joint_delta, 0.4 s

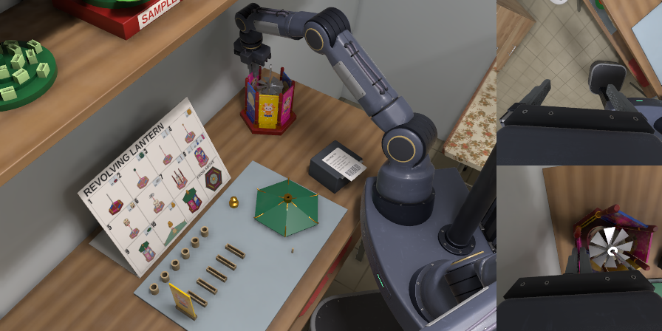R joints 43 44 -23 52 -3 67 -102, 367 -707 167, -9 -10 -99, -73 68 0, 3. L joints 13 4 -9 88 -18 82 -20, 373 427 374, 0 0 -100, 0 -100 0, 110. Torso joints 577. Base. Camera 603 616 1257, -11 -64 -76, -99 15 1

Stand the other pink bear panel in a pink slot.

R502504501501500494501497 B500500500
